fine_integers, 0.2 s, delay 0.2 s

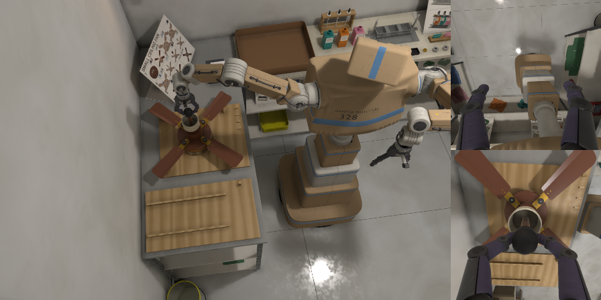R -106 -757 284, 0 -1 -100, -1 100 -1, 29, tips 0 -25 145, 0 21 145. L 282 93 291, 0 0 -100, 0 -100 0, 126, tips 0 75 146, 0 -74 147. Base. Camera 880 -588 1754, -46 -1 -89, 11 99 -7
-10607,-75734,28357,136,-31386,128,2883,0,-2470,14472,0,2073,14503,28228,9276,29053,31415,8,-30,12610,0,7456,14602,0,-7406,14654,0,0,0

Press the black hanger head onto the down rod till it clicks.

-10607,-75640,27883,116,-31411,6,1451,0,-1316,14110,0,273,13832,28184,9201,29085,31418,3,-20,12610,0,7457,14601,0,-7407,14654,-1,-2,-2
